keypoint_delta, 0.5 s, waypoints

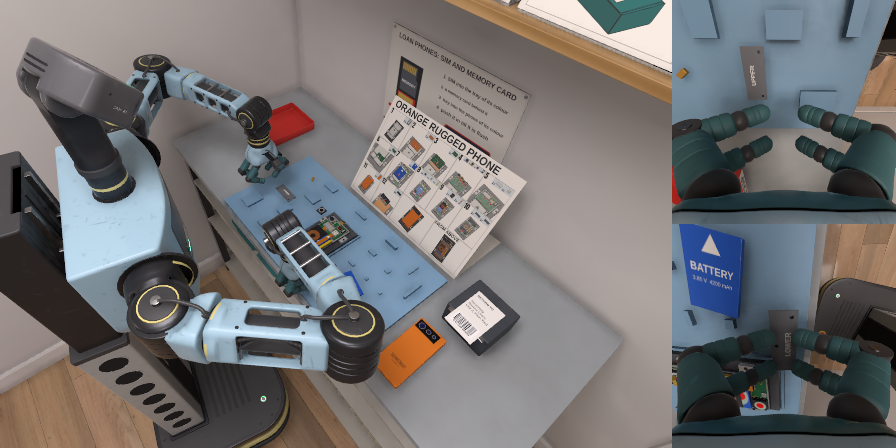R -67 866 516, 16 99 5, -77 16 -62, 14, tips 19 -15 109, 19 15 109, -19 15 109, -19 -15 109. L -198 827 835, 0 100 -1, -79 0 -62, 23, tips 19 20 109, 19 -20 109, -19 -19 109, -19 20 109. Base. Camera 900, 0 78 63, 100 -1 0

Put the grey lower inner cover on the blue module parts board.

R500527495491502492513498509t500505496i500492495m500493495r500507495 L500500500496500498504500503t500499500i500500500m500500500r500500500 B500500500
